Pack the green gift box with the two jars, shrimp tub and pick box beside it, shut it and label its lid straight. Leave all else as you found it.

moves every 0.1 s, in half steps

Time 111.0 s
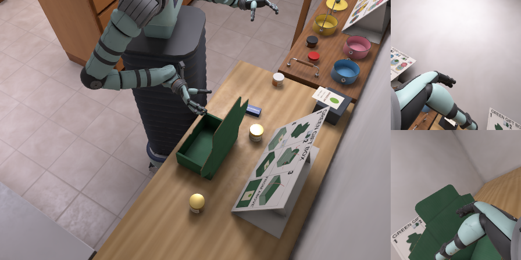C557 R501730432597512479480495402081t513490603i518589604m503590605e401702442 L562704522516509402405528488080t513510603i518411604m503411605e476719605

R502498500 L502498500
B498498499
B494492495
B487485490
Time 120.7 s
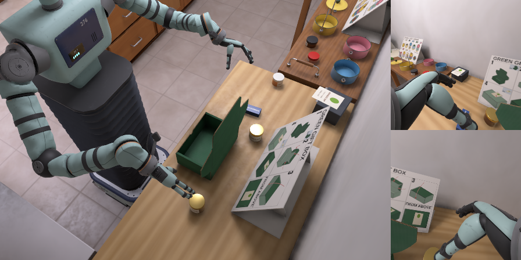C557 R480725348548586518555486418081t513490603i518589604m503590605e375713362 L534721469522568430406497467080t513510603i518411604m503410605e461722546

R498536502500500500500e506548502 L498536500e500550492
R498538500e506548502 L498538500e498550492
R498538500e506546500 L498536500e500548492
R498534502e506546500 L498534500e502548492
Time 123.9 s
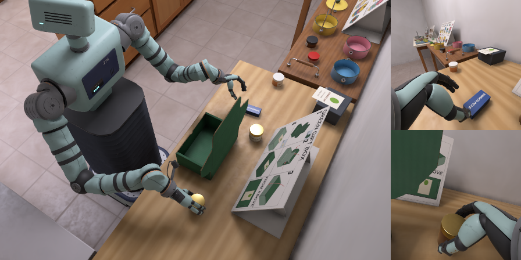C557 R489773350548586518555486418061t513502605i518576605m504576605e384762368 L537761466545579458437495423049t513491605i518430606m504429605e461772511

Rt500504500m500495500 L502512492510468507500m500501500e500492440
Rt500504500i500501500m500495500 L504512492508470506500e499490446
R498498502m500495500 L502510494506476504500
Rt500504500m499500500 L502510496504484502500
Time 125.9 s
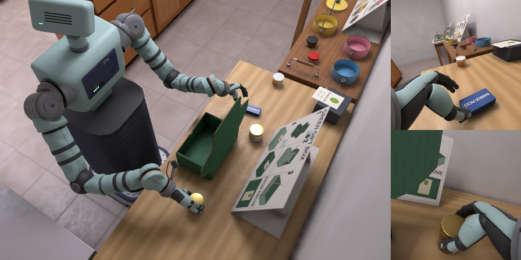C557 R489773350548586518555486418052t513507605i518572606m503572605e383762368 L541770463550583474455498410049t513492605i518430605m504429605e461769499

L527544488t500495500i500505500m500505500e521490511
L523536489500500500500e521490509
L514524493i500505500m500505500e514492503
Lt500496500i500505500m500505500e506494500
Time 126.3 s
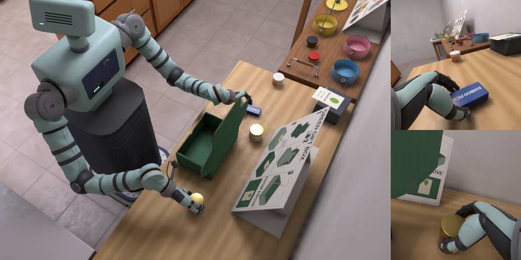C557 R489773350548586518555486418052t513507605i518572606m503572605e383762368 L547779460550583474456499410040t513488605i518435606m504434605e465768501

Lt500496500i500505500m500505500
Lt500496500i500506500m500505500
L498498502t500496500i500506500m500505500
Lt500501500i500501500m500503500
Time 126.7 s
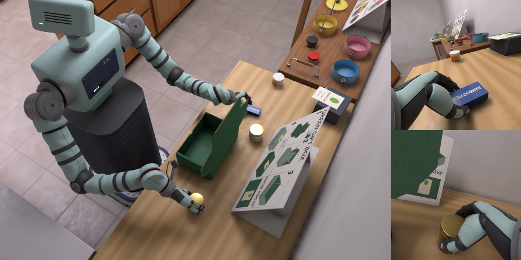C557 R489773350548586518555486418052t513507605i518572606m503572605e383762368 L547779460550583474456499410033t513485605i518440606m504440606e465767501

Lt500495499i500503499m500501499
Lt500490498i500505498m500502499
Lt500485497i500508498m500503499
L496484502500502500500t500487498
L488460501500506500500t501487498i500509499m500505499
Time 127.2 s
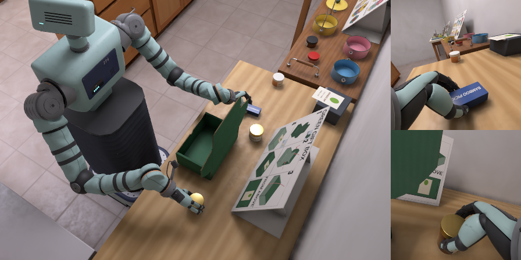C557 R489773350548586518555486418052t513507605i518572606m503572605e383762368 L546777460549583473454499411031t512484604i518440605m504439605e465767501

L480446499502516500500
L474444496504528500500i499509498
L468446492504534502500e505502520
L463450488504536502500
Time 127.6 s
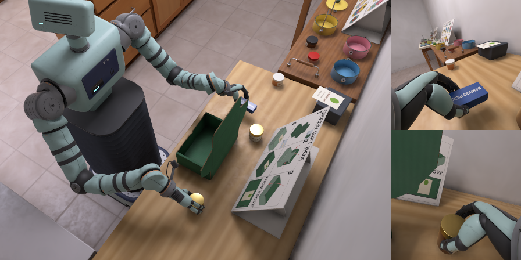C557 R489773350548586518555486418052t513507605i518572606m503572605e383762368 L540765458542584466437500423031t513484605i517441605m504440605e464768503

L461454484504538500500
L461456480504538500500
L459460476504538502500
L458464471504536502500e504498498
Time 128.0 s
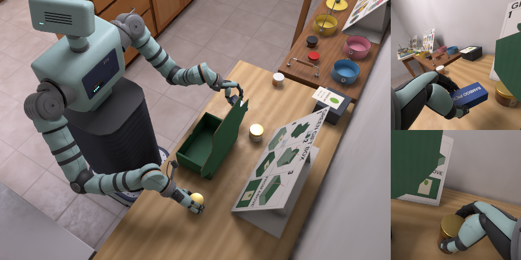C557 R489773350548586518555486418052t513507605i518572606m503572605e383762368 L531757453530586458417502444031t513484605i517441605m503440605e464769504

L458468467504536502500
L458472463504538502500
L458476461504538500500
L458480459504538500500
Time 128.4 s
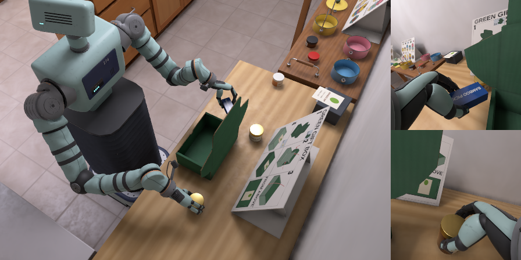C557 R489773350548586518555486418052t513507605i518572606m503572605e383762368 L521752444517587454405503470031t513484605i517441605m503440605e464768502

L458486457504538502500e508492492
L461488456504536502500e512490495
L463490456502536502500
L461494454502538502500
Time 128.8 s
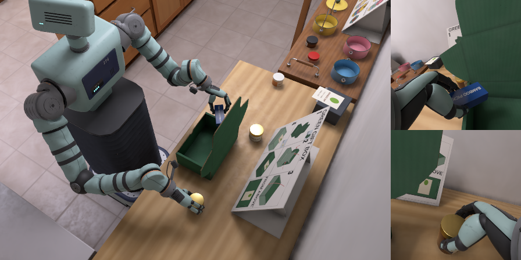C557 R489773350548586518555486418052t513507605i518572606m503572605e383762368 L512750434503589454400502498031t513484605i517441605m503440605e466767500

L461498454504538502500
L461500454504538502500
L463502454504538502500
L463506454504536500500
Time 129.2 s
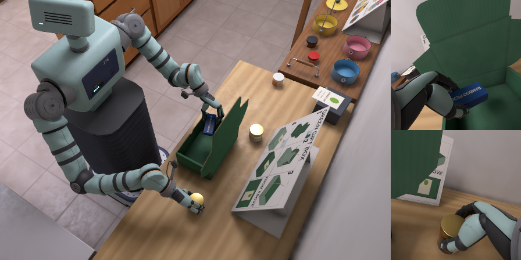C557 R489773350548586518555486418052t513507605i518572606m503572605e383762368 L504751423489591459404501527031t513484605i517441605m503440605e467765497

L461508456502536500500
L461510456502536502500
L464512460502530502500
L466512466502522502500
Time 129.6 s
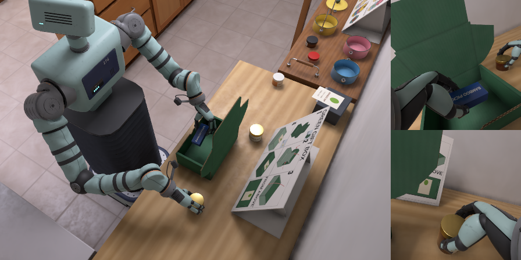C557 R489773350548586518555486418052t513507605i518572606m503572605e383762368 L495755414479591465413499549031t513484605i517441605m503440605e468764495

L475508478502514500500
L486502493500506500500
Ri499493499m501495499
hold
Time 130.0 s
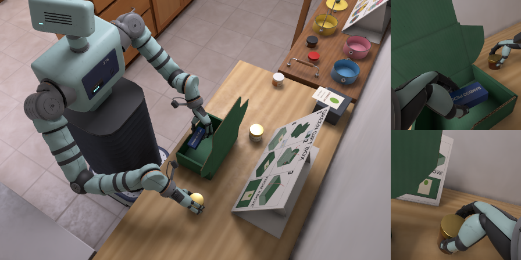C557 R489773350548586518555486418052t513507605i518572605m503572605e383762368 L493756412477591466415498553031t513484605i517441605m503440605e467764494

L500496502
L502508500
L502528498500504500500
L502546498
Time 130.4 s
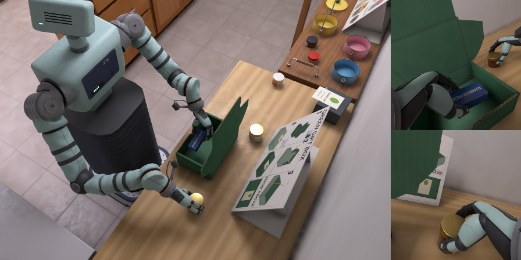C557 R489773350548586518555486418052t513507605i517571605m504572605e383762368 L493760411477591467416498554031t513484605i517441605m503440605e467764495

L502552500500502500500
L502556502
L500556502
L500550502
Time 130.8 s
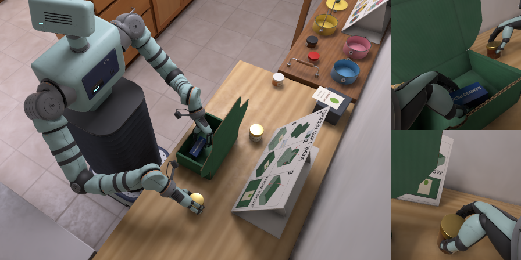C557 R489773350548586518555486418052t513507605i517571605m504572605e383762368 L494773411476591467416498555031t513484605i517441605m503440605e464768500

L500542502
L498528502t501493499i500504499m500502499
Lt500499500i500500501m500501500
L498500502t500501500i500499500m500499500
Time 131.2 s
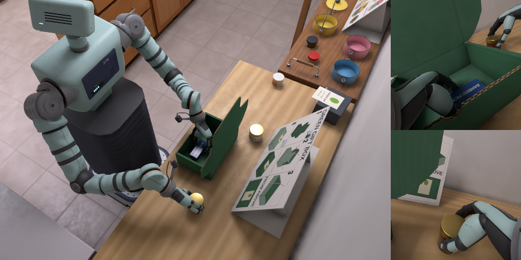C557 R489773350548586518555486418052t513507605i517571605m504572605e383762368 L494779411476591467416498554033t513485605i517440606m503440605e462770502

Lt500502500i500499500m500498500
Lt500502500i500498500m500497500
Lt500503500i500497500m500497500
Lt500504500i500496500m500496500
Lt500502500
